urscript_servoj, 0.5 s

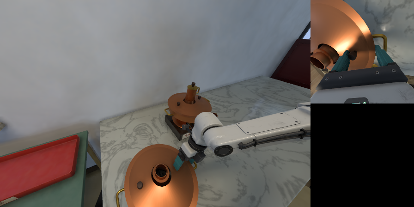R joints 70 94 -118 137 79 -55 -119, 679 -32 176, -3 27 -96, 8 -96 -27, 76. Torso joints 456. Base. Camera 524 164 664, 75 -29 -60, -35 -93 0
servoj([1.2182, 1.6345, -2.0678, 2.3923, 1.3778, -0.9512, -2.0698])
rq_move(50)
set_torso([0.456])
set_base([0.000, 0.000, 0.0000])

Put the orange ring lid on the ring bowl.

servoj([1.2158, 1.6327, -2.0698, 2.3933, 1.3732, -0.9512, -2.0647])
rq_move(6)
set_base([0.000, 0.000, -0.0001])
